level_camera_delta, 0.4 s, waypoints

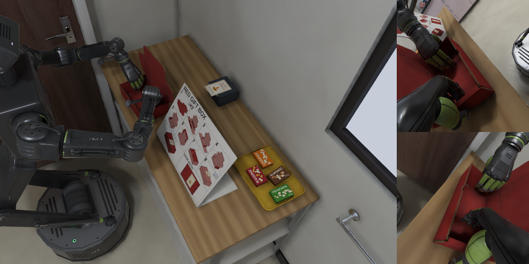R -205 1163 1004, 11 99 -11, -37 14 92, 85, tips 14 -3 125, 22 97 125, 4 97 125, -12 97 121, -28 97 106. L -305 1151 1187, 8 97 22, -56 -14 82, 15, tips 16 -35 123, 21 -65 125, 4 -65 125, -12 -63 121, -28 -63 109. Base. Camera 1188, 2 79 61, 100 -3 0

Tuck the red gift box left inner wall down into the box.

R502509496497501498497t500500500i499497501m500500500r500500500l500500500 L500498503501500500485t502480493i499516496m500510497r500504499l500502500 B500500500
